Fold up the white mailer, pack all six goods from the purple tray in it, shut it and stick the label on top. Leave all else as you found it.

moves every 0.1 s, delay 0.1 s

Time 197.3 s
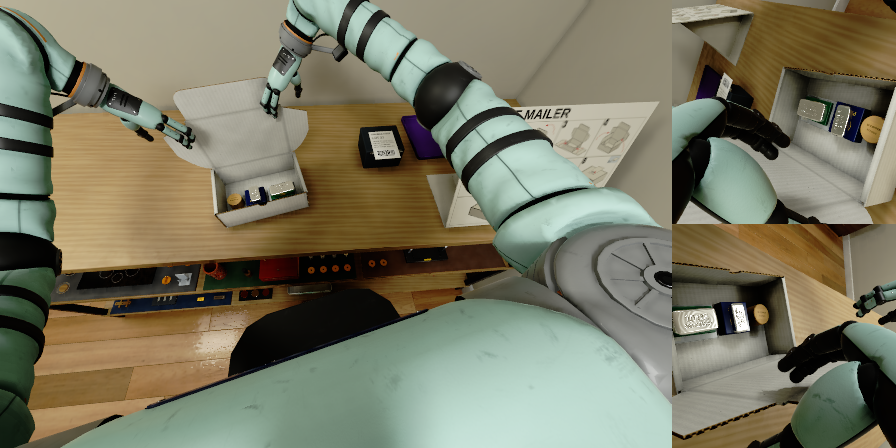C562 R474582378489594532430516430065t513500605i518578606m504578605e545549334 L416583350490595530401487509065t513499605i518422605m503422605e395571275 E483558

L500497525e522483522
hold
L500498498501500501500
hold
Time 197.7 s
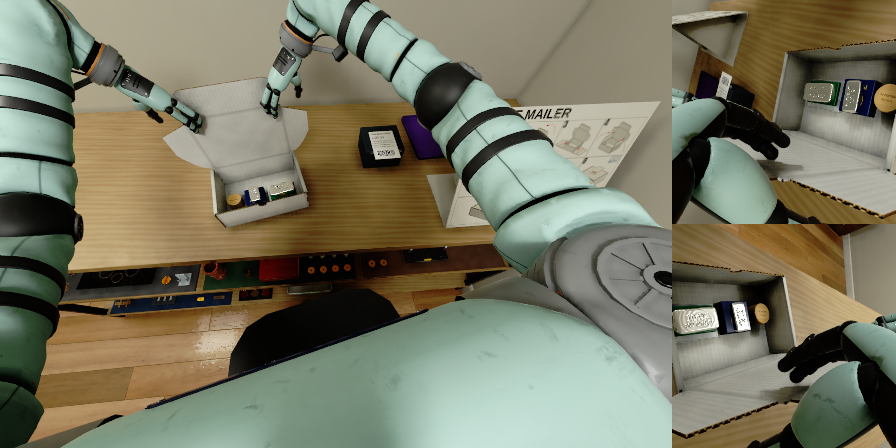C562 R474582378489594532430516430065t513500605i518578606m504578605e545550334 L416583359490594532402485514065t513499605i518422605m503422605e404564285 E483558

hold
hold
hold
L501498498
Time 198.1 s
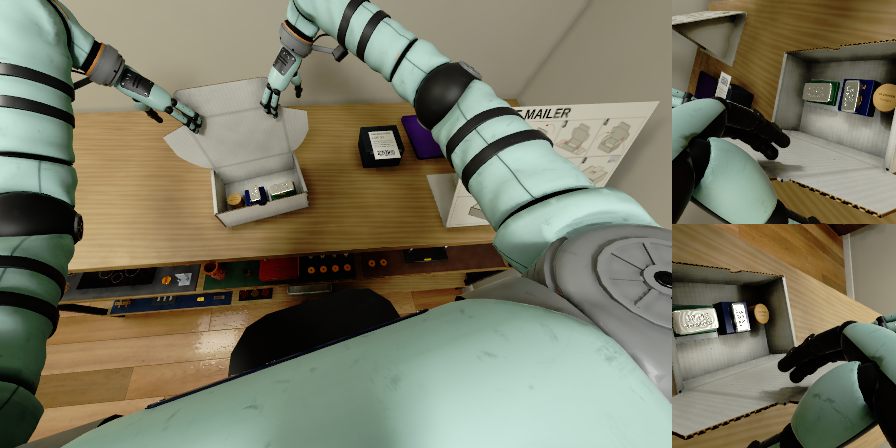C562 R474582378490594532430516430065t513500605i518578606m504578605e545550334 L416583359490594532402485514065t513499605i518422605m503422605e404564285 E483558

L501498497
L501498497
hold
hold
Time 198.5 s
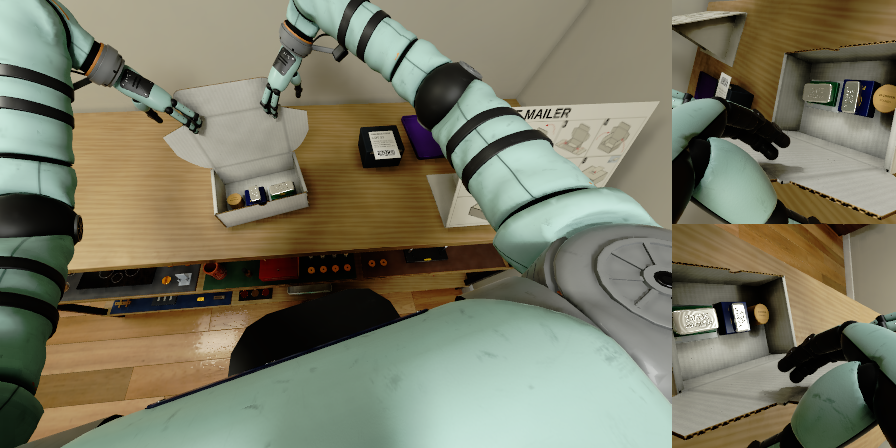C562 R474582378490594532430516430065t513500605i518578606m504578605e545550334 L417582359490594532402484514065t513499605i518422605m503422605e404565285 E483558

hold
R501508498499500500500 L501507499
R501517498 L501516498499500500500
R501520498499500500500 L501520498
R501520498 L501520499
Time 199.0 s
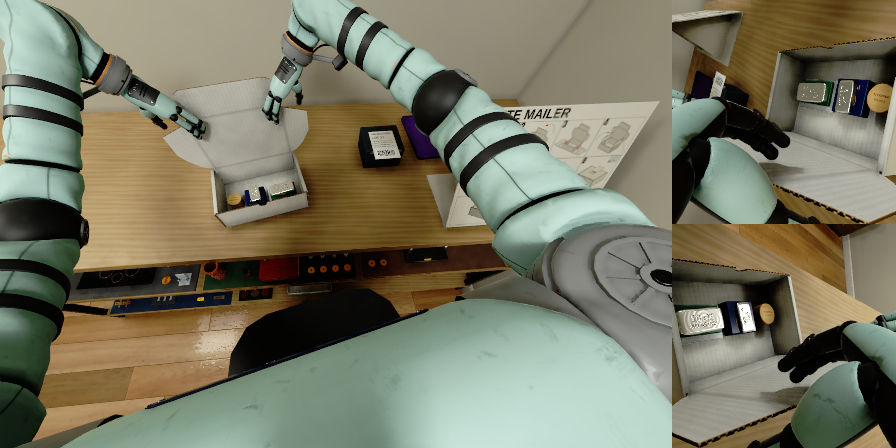C562 R474588378490594531430515430065t513500605i518578606m504578605e545552334 L417588359490595531402485514065t513499605i518422605m503422605e405567284 E483558

R501518498500502500500 L501518498501498500500
R501514497500504501500 L502514497501496499500
R501507496499509503500 L503507496501491497500
R501501496499514505500 L503501496502486495500
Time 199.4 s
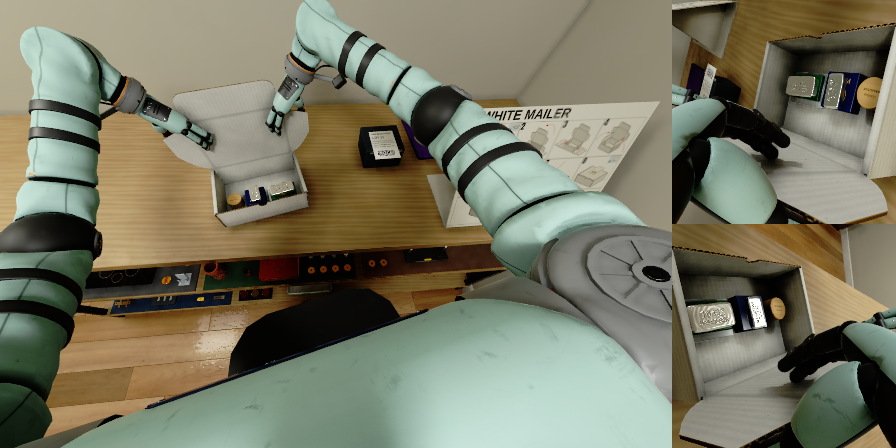C562 R474596377490595531427514434065t513500605i518578606m504578605e546557333 L417595359489594531401486509065t513500605i518422605m503422605e405572282 E483558

R501498495498516506500 L503498496502484494500
R500497494498517506500t501501500i500501500m499499500 L504497496502483494500
R499496494498517506500t501506500i500497500m499497500 L504497496502483494500t501499500
R500496494498517507500t502512500i500494500m498495500 L505496495502483494500
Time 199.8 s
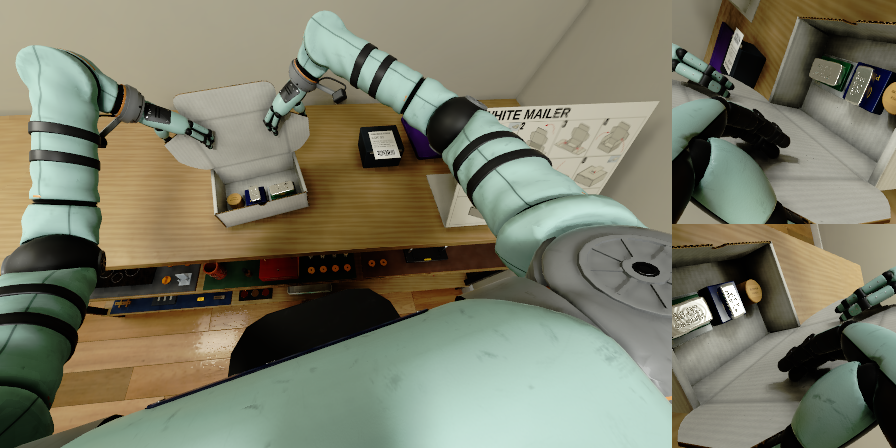C562 R474595376490595531412506454065t511500604i518578606m505579605e554561333 L418595357490594531401494485066t511500604i518422605m505422605e403579277 E483558

R499496493499517507500t502514501i500492501m498495500 L506496495502483494500t502499500
R498496492499518506500t502506501i500497500m498497500 L507496495503483494500t503499501e504517490
R497496492498518506500t502504500i500497500m498495500 L508496495503483494500m498499500
R496496492498517506500t501501500i500500499 L509496496502482494500t504499501
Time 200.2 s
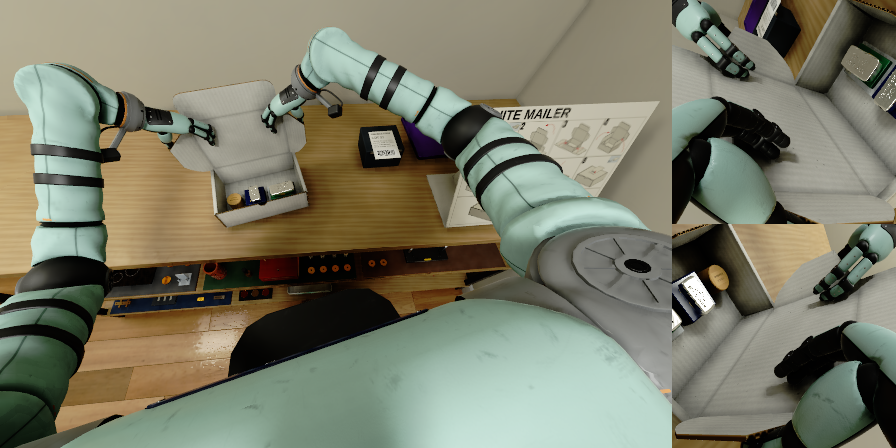C562 R473594373490595531402497478050t512510605i518571606m505574605e561564332 L421594356490594531408503460065t511500604i518422605m504423605e403586272 E483558

R493496491498517506500t501499500m499498500 L510496497502483494500
R491497491498516506500t501498500i500502500 L512497498502484495500t504498500m498498500
R489497491499515505500t502497500i500502500m499502500 L515497499502485495500
R488497491499512504500i500502500 L516497500502487496500m498496500
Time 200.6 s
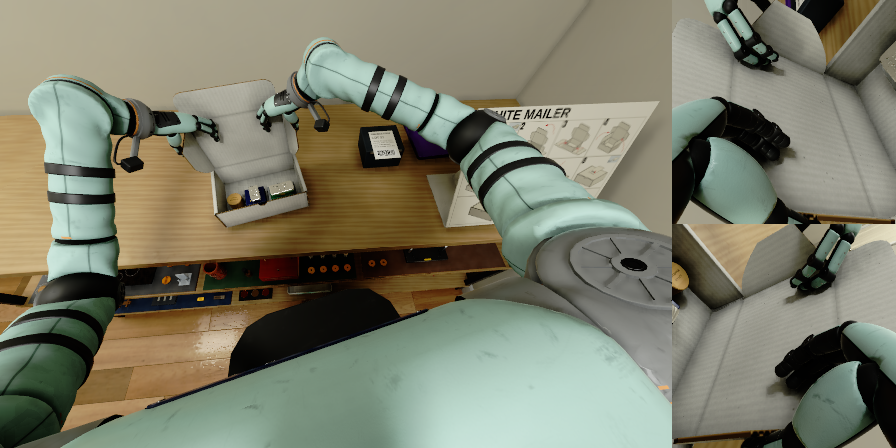C562 R469593370490595530401488503050t511508605i518572606m504571605e564565331 L425593355490594531422512438064t513499605i518422605m503424605e405592268 E483558

R492497494500507503500t502499500 L510498501501493498500m498496499
R497498497i500501500 L504499500t502499500
Rt502497500i500503500m500504500 Lm499497499
Rt503495500i500505500m500506500 Lm500497500
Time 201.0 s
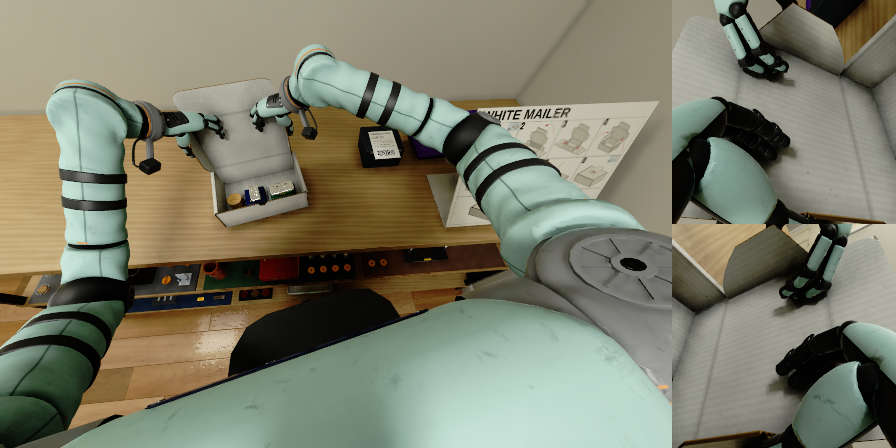C562 R466593368489594531402485512056t510505605i518574606m503573605e563567331 L428593355490594531428515432065t513499604i518422605m502422605e407594267 E483558

Rt503495500
Rt503498500i500499500m500498500 Lt501499500i500501500m501501500
R501499498501498499500t501500500i500496500m500495500 L502499498501502501500t500499500i500504500m501505500
R502499496502495498500 L502499497501505503500
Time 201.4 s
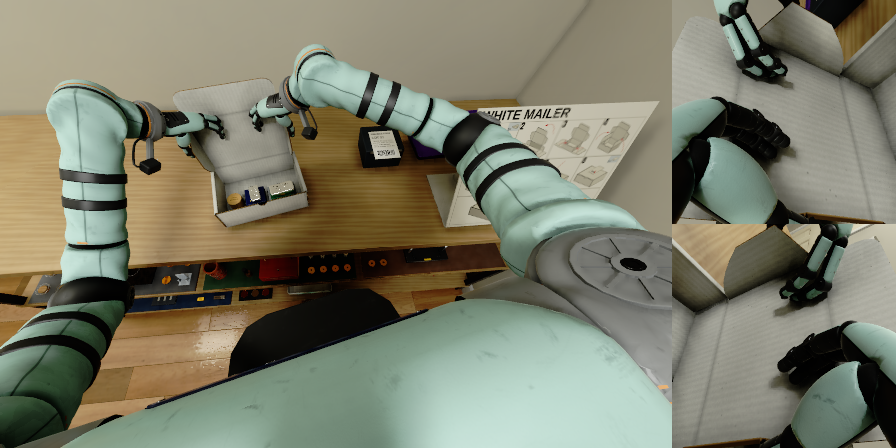C562 R466593368489594531402485512064t512499604i518576606m503576605e563567331 L429593355490594532428515432065t513500604i518423605m503421605e407594267 E483558

R502499495503494498500i500496500m500495500 L501499496501506503500i500504500m500505500
R502499496504494498500i500496500m500495500 L501499496502506503500t500499500i500505500m500505500
R502499496503494498500i500496500m500495500 L501498496502506504500m500505500
R502499495503493498500i500496500m500495500 L502498496502506504500i500505500m500505500e501500501
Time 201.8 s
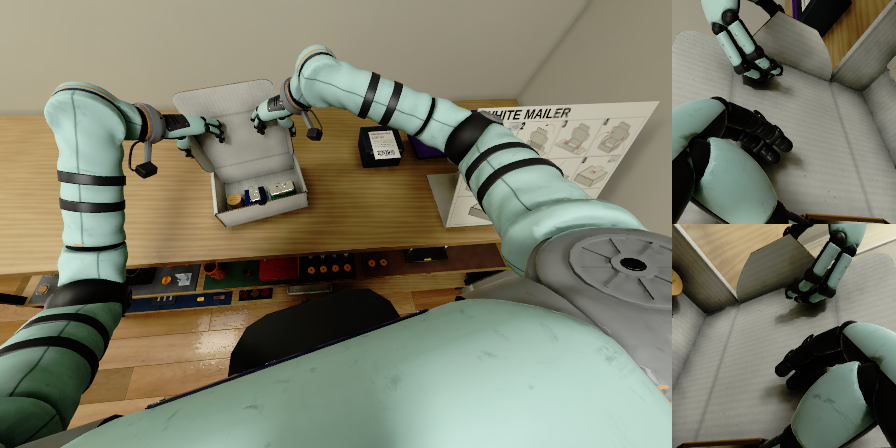C562 R467593367489593535401488502058t512499604i518571606m503569605e564566331 L429593354488593535421513440060t513500604i518428605m503428605e406594267 E483558

R503499495503493499500i500496500m500495500 L502499496501506503500i500505500m500505500e502501501
R503499496503494499500i500496500m500495500 L501499495501507503500i500505500m500505500
R502499496504494498500i500495500m500495500 L501498496502507504500i500505500m500505500
R502499496504494498500i500495500m500495500 L501498496502506504500i500505500m500505500
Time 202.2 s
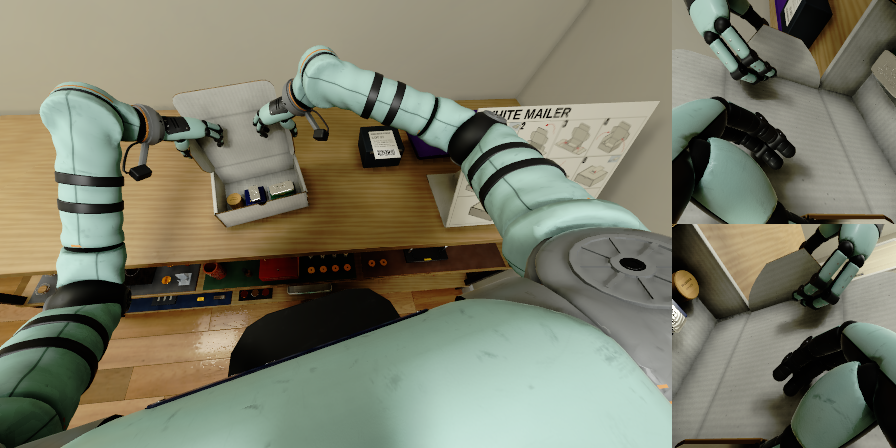C562 R468593365487592538401490491053t512499604i518567606m503563605e565566331 L429593353487591538415510448054t513500604i518434605m503434605e406594266 E483558

R503499496503494498500i500494500m500495500 L501499496501506503500i500505500m500505500
R503499495503494498500i500494500m500495500 L501499496501506503500i500506500m500504500
R502499496503495499500i500494500m500495500 L501499496502505503500i500506500m500504500
R503499498502496499500i500494500m500495500 L500499496502504502500i500506500m500504500
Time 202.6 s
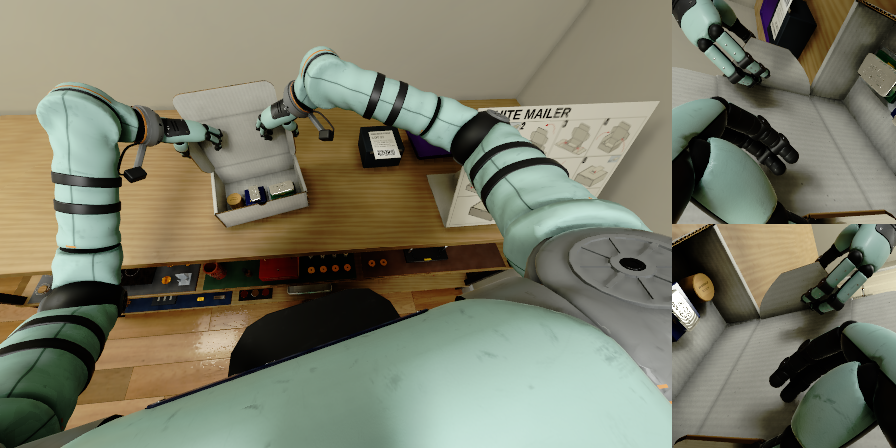C562 R469594364486590542402494481046t512499604i518559606m503557605e566566331 L429593352486590542410506457048t513500604i518441606m503440605e405594266 E483558

R503499498502497499500i500494500m500495500 L498499496501503502500i500506500m500504500
R503499499502498499500i500494500m500495500 L498499497501502502500i500506500m500504500
R503499499502498499500i500494500m500495500 L499499497501502502500i500506499m500504500
R503499499503498499500i500494500m500495500 L498499496501503502500i500506499m500504500
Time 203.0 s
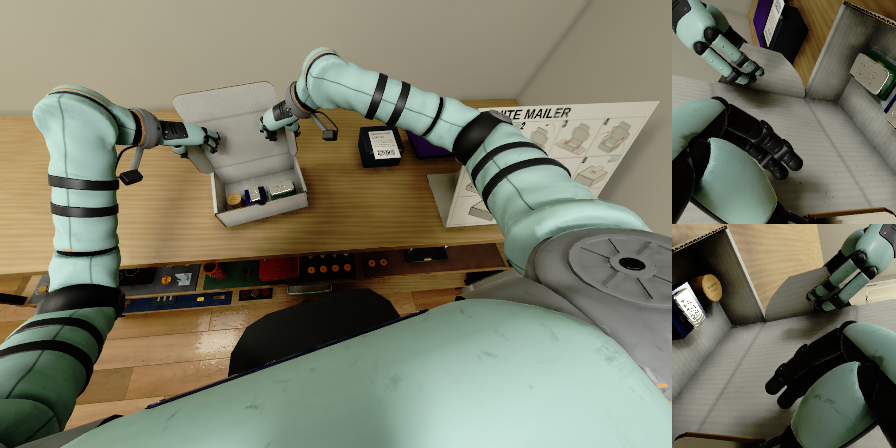C562 R470594364486589544403496477039t512499604i518552606m503551605e567566331 L428593351486588544408505461041t513500604i518448606m503445605e404594265 E483558

R503498498503498499500i500493500m500495500 L498499496501503502500i500505500m500504500
R503498498502497499500i500493500m500494500 L498498497502502502500m500505500
R503499499502497499500i500494499m500494500 L499498497502502502500i500504500m500505500
R503499499502498500500t501514501i499492496m500497498 L499499497501503502500i500505500m500505500
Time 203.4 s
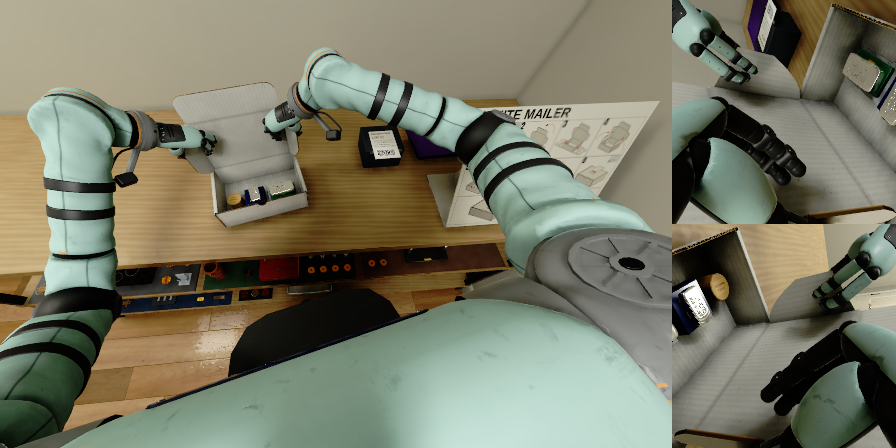C562 R471594364485587547404498473032t512499604i518545606m503545606e568566331 L427594350485587547406503465035t513500604i518453605m503450605e403594264 E483558

R503499498502497500500t502529498i499485491m501495495 L498500497501503502500m500505500
R503499498502497499500t503542492i498481487m501492493 L498499497501502502500m500505500
Ri499486490 L499499497501501502500m500505500
Rt502529488i498487493m500487497 L500499498t501485500i499508497m500502498
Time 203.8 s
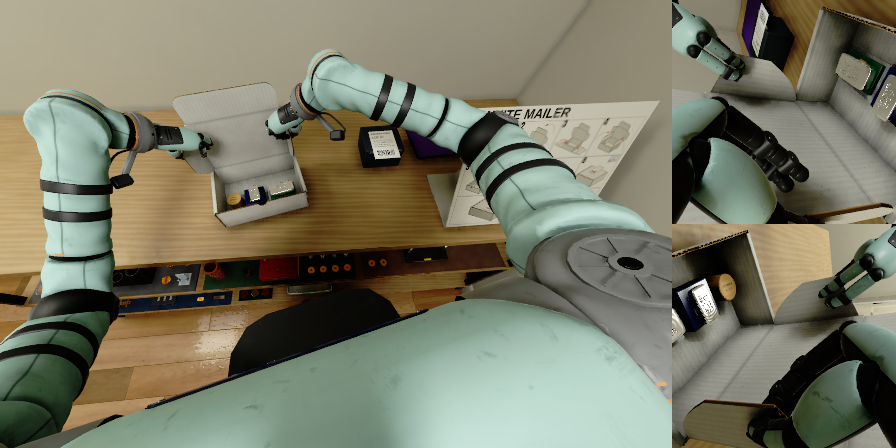C562 R472594364484586548405500469000t514522604i517531599m505537600e569566330 L426594349484586549405500468030t513499604i518458606m503456605e402594263 E483558

Ri497485492m500491499 Lt502469497i498516492m501505496
Rt503529487i497484490 Lt503458491i497523486m501508494
R500499499t504531485m501493496 Li498516489
Rt504533485i497485489m501494496 Lt502470487i497515489m500512496
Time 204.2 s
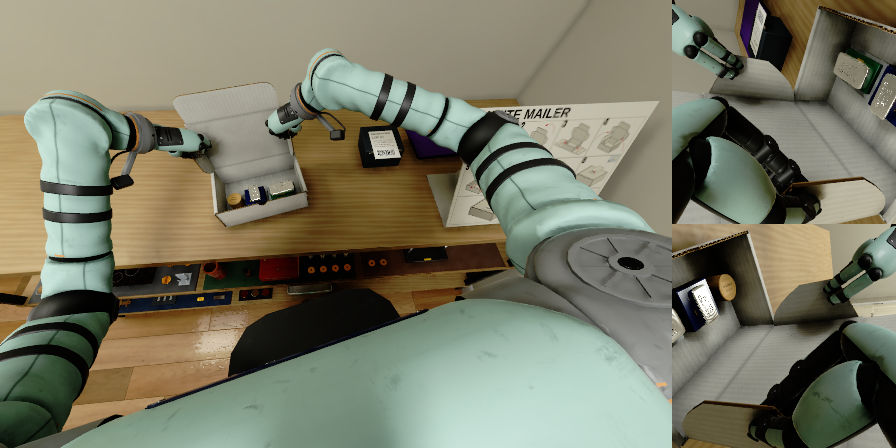C562 R472594364484586549405500469000t513521604i516530600m504532601e569566331 L426594349483586549405500468000t514479604i516470600m505463600e403595263 E483558

hold
Lt503470487m501507499
R501501496502500501500 L505500497504501501500i497516488
R501504492505500502500 L510504494511501503500m501506496
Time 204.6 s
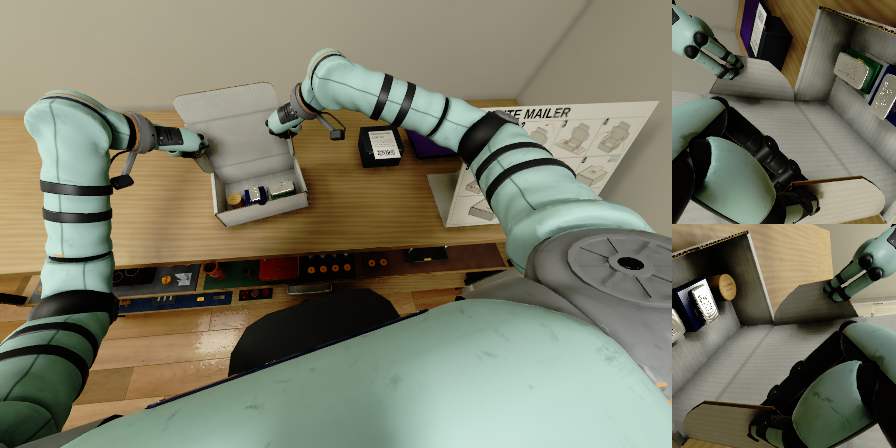C562 R472594364484586549405500469000t513521604i516530600m504531601e569566331 L426594349483585550405500468000t514478604i517469601m504468601e402595263 E483558

R502506489506500502500 L512507492515500505500t503469486e520527480
R502506488506500502500 L513507491516500505500e523528478
R502507489507500502500 L511508491517500505500
R502507490507500503500 L508509490517500505500
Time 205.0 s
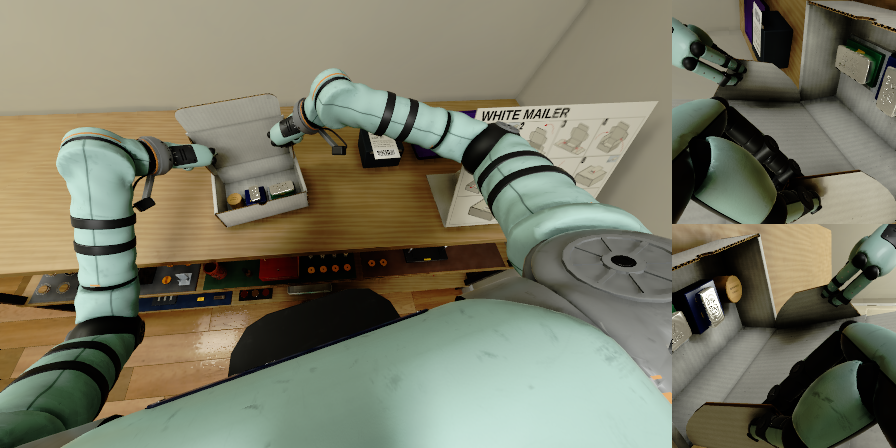C562 R473597360482580557405500469000t514521604i516530600m504531601e572569329 L431597346478571567405500469000t516478604i517468601m504469600e409604255 E483558

R502507491506500503500 L506510490516500505500
R503508491506499502500 L505510490516500505500
R503508491507499502500 L505511490517501506500t500470487i497518487
R503508492507500503500 L505511491517501506500e521515468
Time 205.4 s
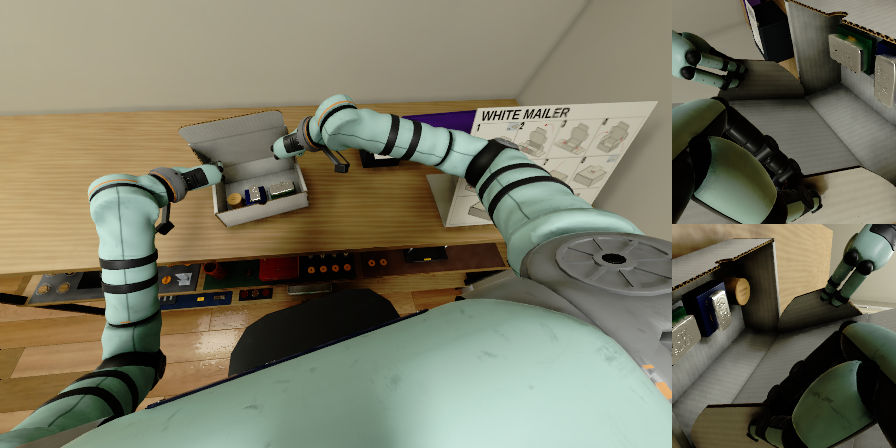C562 R474600356479574564405500469000t514521604i516530600m504531600e575575326 L433600343473550582405500468000t516478603i517468601m504469600e417614242 E483558

R502509492506500503500 L504512491516500505500
R502509492506500502500 L504512491516500505500
R502506494505500502500 L503509494512500504500
L502504497506500502500
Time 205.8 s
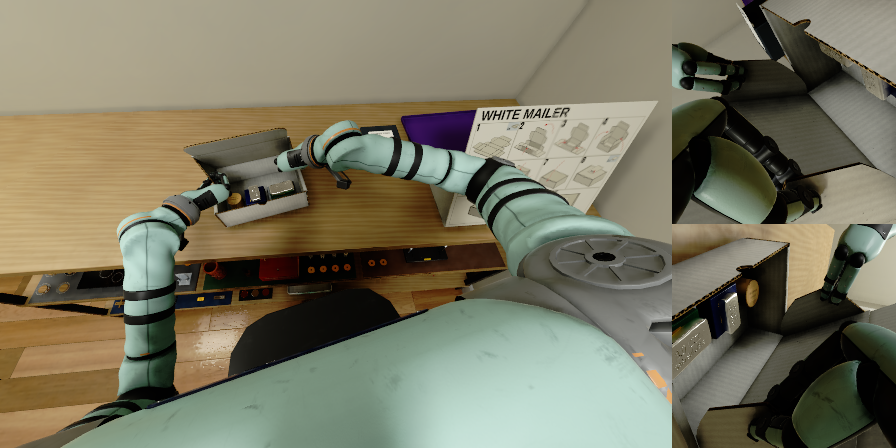C562 R475604353477567571405500469000t514521604i516530600m504531600e577582322 L434604340470527591405500469000t516478604i517468601m504469601e424619228 E483558

R500499499
Rt504532486i497484488m501494496 Lt499470487m501506496
Ri497485488
Rt501516496i499492495m500497498
Rt499500500i500501500m500501500
Rt500499500
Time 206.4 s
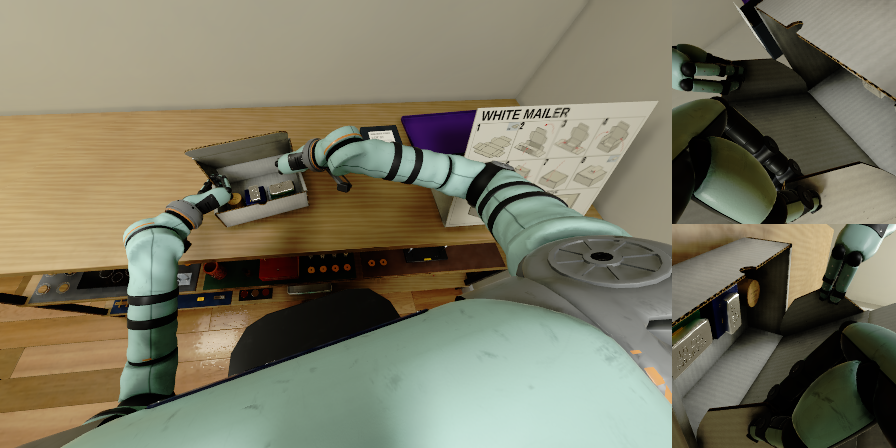C562 R475605353477566572405500469000t513520604i516530600m504531600e578584321 L434605339469524592405500468000t516478604i517468601m504469601e425619226 E483558

Rt500499499i500502501m500502500
Rt500500499i500502501m500503500 Lt498470487i497519486m501507494
Rt500499499i500503501m500504500
Rt500496500i501516504m499513502
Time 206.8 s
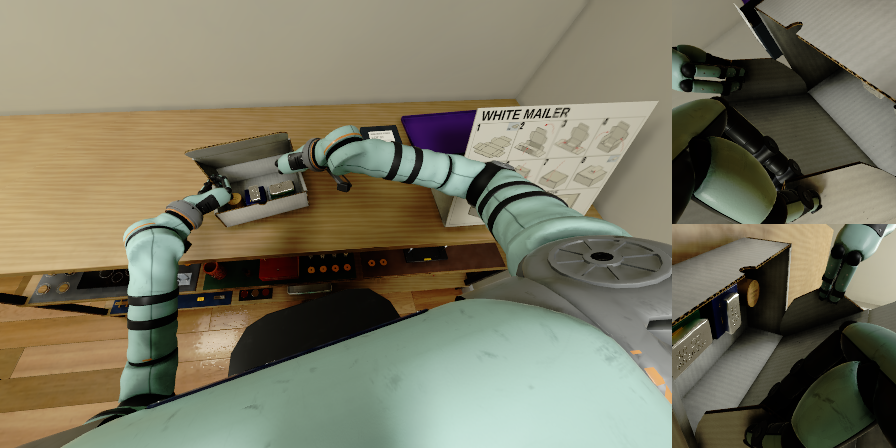C562 R475605353476566572405500469004t513516604i516532601m504533600e578584321 L434605339469524592405500468000t516478604i517468601m504470601e425619225 E483558

Rt499492500i501527505m499521504
Rt499487500i501527503m499528504
Rt499488500i501524500m500521503
Rt500494500i500515499m500517501
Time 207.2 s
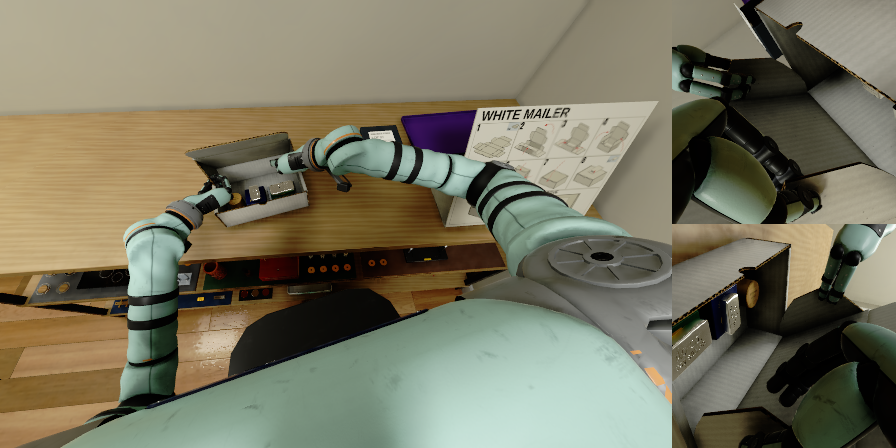C562 R475605353476566572405500469039t513506604i517558606m503558604e578584321 L434605339469524592405500468000t516478604i517468601m504470601e425619225 E483558

Rt500500501i500509500
Rt500503500m500506500
Rt500505500
Lt497471488m501507494
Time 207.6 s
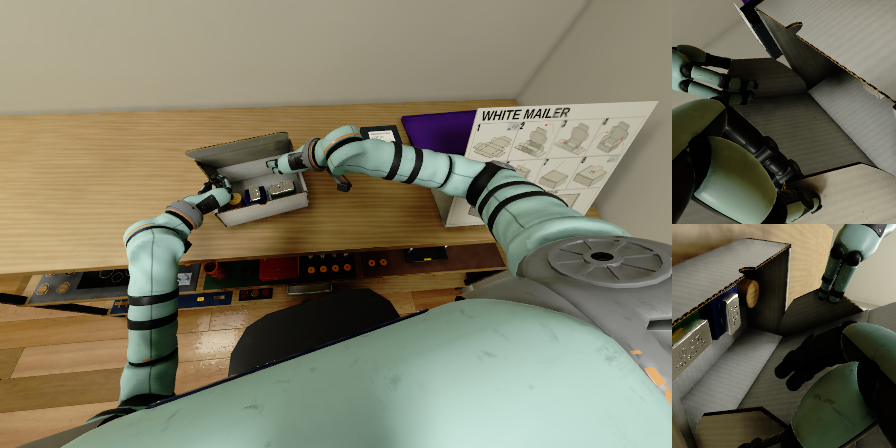C562 R475605353476566572405500469052t513505604i517571605m503570605e578584321 L434605339469524592405500468000t516478604i517468601m504470601e425619225 E483558

Rt500503500
R503492492
R507481481
R511471475496502501500
R515463476490506501500
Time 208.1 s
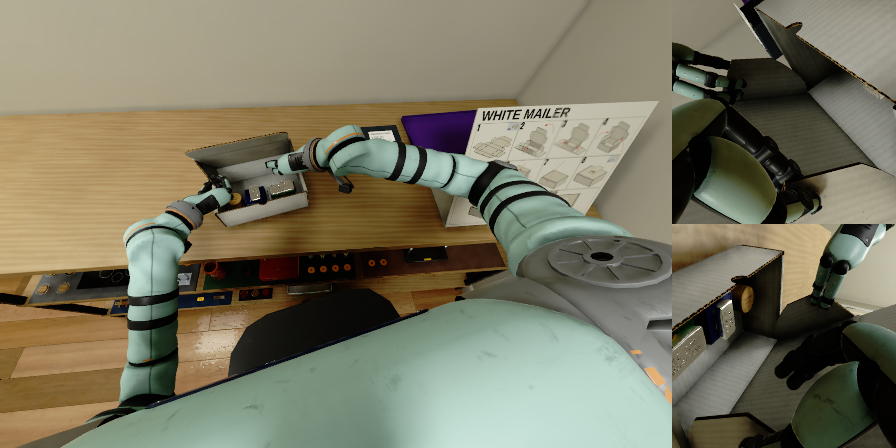C562 R476601349476566571405500469050t513508604i517571605m503571605e579583321 L434605339469524592405500468000t515478604i517468601m504470600e425619225 E483558

R516456480483510502500
R516452485477514504500
R507456491476518505500
R493465497478521505500 Lm501508493
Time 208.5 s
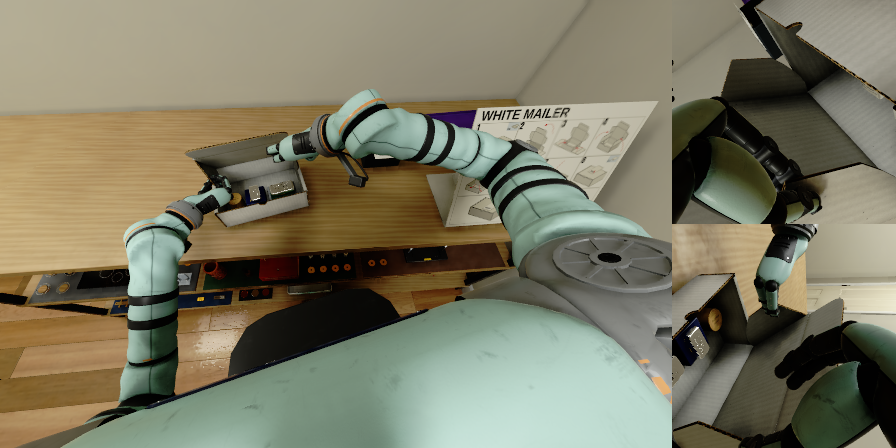C562 R483584340483580557402490484050t513508604i517571605m504571605e582573325 L434605339469524592405500468000t515478604i517468601m504470600e425619226 E483558

R479474503481524505500
R469481507483527505500
R465483508484528505500
R464485509485527505500
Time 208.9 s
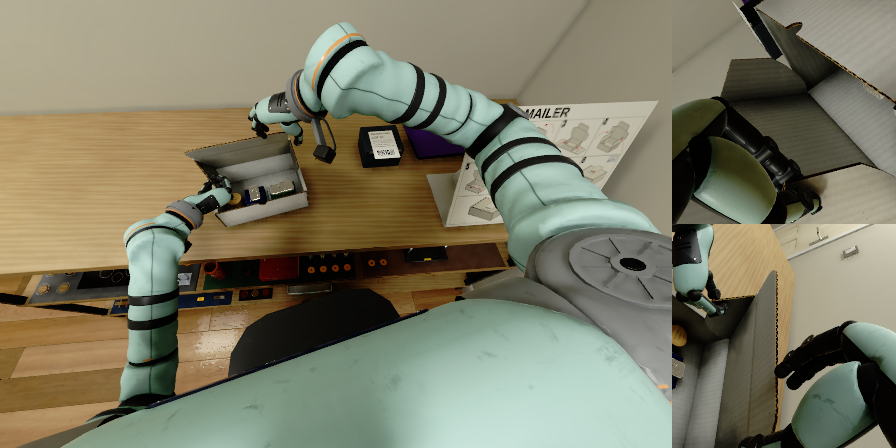C562 R475573340493594534404484525050t513508604i517571605m504571605e568561332 L434605339469524592405500468000t515479604i517469601m504470600e425619225 E483558

R463487509487528505500
R461490509488529504500
R459494508489529503500
R456498508491530502500 Lt496470488
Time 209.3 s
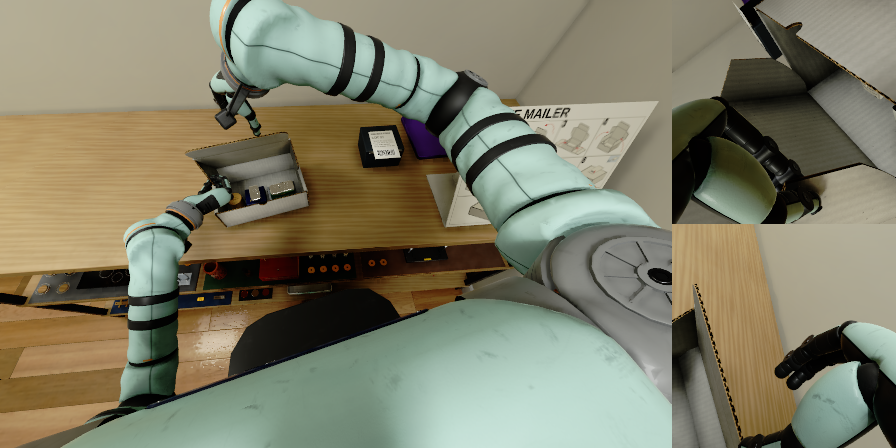C562 R458568344498599515425489566050t513508604i517571605m504571605e546551334 L434605339469524592405500468000t515479604i517469601m504470600e425619225 E483558

R456501507492529501500
R459505506494527501500
R472511502496519501500
R489518498499509501500
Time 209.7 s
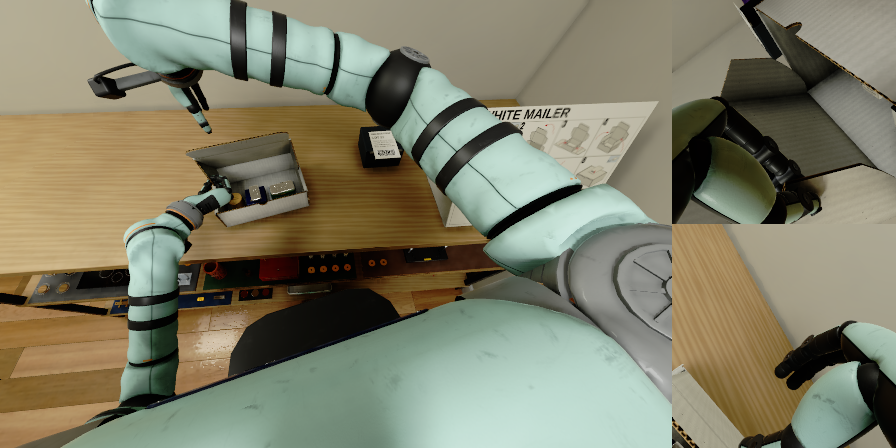C562 R439569347501600501461499592050t513508604i517571605m504571605e521543327 L434605339469524592405500468000t515479604i517469601m504470600e426619225 E483558

R501518494
R506514489
R506510487
R505510487500500500500
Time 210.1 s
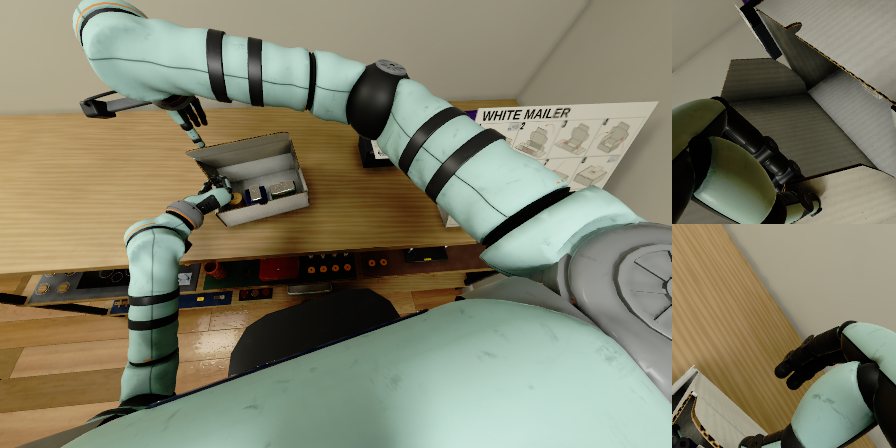C562 R436576344500600500468500595049t513509604i517571605m504571605e518546325 L434605339469524592405500468000t515479604i517469601m504470600e426619225 E483558

R504512488t500498500
R504514490t500497500
R504515492t501496501
R503516495t501496501 Lt496470487i497517487m501509492
